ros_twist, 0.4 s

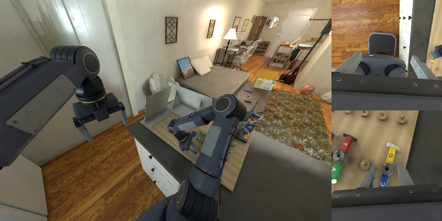R 243 -437 54, -55 -33 -76, -51 86 0, 44. L 374 -53 407, 0 0 -100, 0 -100 0, 110. Base. Camera 41 -54 701, 62 -47 -62, -60 -80 0

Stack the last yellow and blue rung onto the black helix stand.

right_twist: {linear: {x: 0.000, y: 0.000, z: -0.019}, angular: {x: 0.00, y: 0.01, z: 0.00}}
right_gripper: {position: 0.004}
left_twist: {linear: {x: 0.001, y: 0.001, z: 0.000}, angular: {x: 0.00, y: 0.00, z: 0.00}}
left_gripper: {position: 0.110}
cmd_vel: {linear: {x: 0.000, y: 0.000}, angular: {z: 0.000}}
